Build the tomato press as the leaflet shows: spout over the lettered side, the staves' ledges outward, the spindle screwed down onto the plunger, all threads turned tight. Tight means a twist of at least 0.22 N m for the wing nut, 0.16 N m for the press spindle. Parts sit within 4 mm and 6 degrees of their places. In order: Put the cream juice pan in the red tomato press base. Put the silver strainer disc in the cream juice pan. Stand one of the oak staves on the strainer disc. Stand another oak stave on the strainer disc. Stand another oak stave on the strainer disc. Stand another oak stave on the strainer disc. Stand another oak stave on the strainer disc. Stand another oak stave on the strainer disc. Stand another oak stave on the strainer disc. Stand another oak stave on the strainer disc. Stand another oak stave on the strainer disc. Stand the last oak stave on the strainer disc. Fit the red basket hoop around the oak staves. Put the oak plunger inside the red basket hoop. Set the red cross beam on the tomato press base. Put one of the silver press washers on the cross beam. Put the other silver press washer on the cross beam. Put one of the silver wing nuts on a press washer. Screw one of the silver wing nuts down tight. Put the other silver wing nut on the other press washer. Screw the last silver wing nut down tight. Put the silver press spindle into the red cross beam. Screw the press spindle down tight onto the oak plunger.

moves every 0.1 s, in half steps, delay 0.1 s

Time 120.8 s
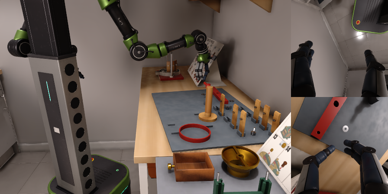C521 R583589567492595471429474434021t500480645i512519647m488519647e491546562 L368610638515595526451530418126t500575645i512426647m488426647e325536565

R497436499e500446500 L497438499e500446500
R497434499e500446500 L497438499e499446498
R497440499e500448500 L498442501e500448500
R497446499e500448500 L498448501e500448500
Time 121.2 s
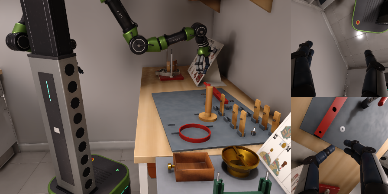C521 R583578566492595471429474434021t500480645i512519647m488519647e491535562 L368598638515595526451530418126t500575645i512426647m488426647e324526565

R497446499e500448500 L498446501e500448500
R498446501e500448500 L498448501e500448500
R496448502e498448501 L497450499e500448500
R496458502e498450501 L497460499e501450502
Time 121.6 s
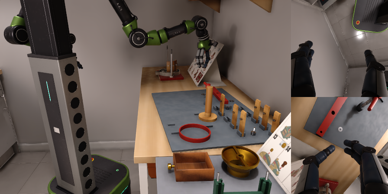C521 R583570566492595471429474434021t500480645i512519647m488519647e491528562 L368590638515595526451530418126t500575645i512426647m488426647e324519565

R496474500e496464500 L497476499e501464502
hold
hold
hold
